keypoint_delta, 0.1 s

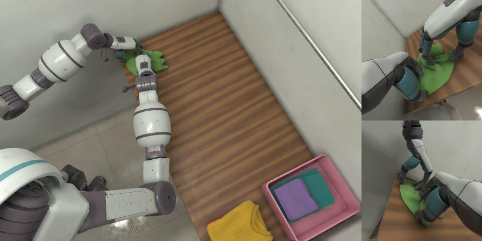R -181 1114 655, -4 95 32, -11 -33 94, 46, tips 21 25 153, 30 92 154, 6 91 154. L -255 1125 730, 2 100 1, -88 2 -48, 50, tips 21 -23 153, 30 -93 154, 6 -93 154. Base. Camera 1148, 0 94 33, 100 0 0

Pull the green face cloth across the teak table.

R501505492500499516500491513t500500500i500499500m500499500 L500504500496500498504500502t500500500i500500500m500500500 B500500500
